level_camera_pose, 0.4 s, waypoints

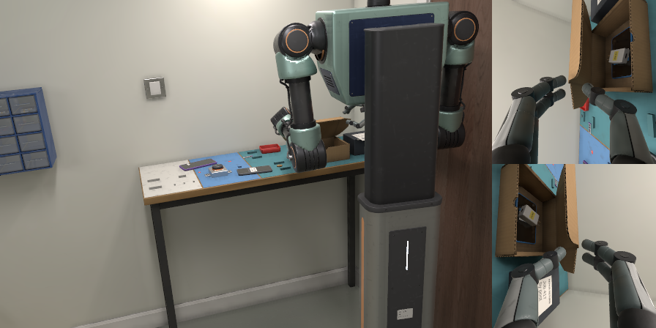R 391 457 1881, -71 31 64, -9 -93 35, 24, tips 0 -21 146, 12 20 147, -12 20 147. L 175 458 1826, 30 31 90, 9 93 -35, 24, tips 0 21 146, 12 -19 146, -12 -20 146. Base. Camera 639, -2 32 95, 100 8 0
R598614720429531564491407535024t500500500i500500500m500500500 L544615707530531590509593465024t500500500i500500500m500500500 B500500500

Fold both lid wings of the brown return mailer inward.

R601614728437546563496417556025m500501500 L538615712524546586523583449023
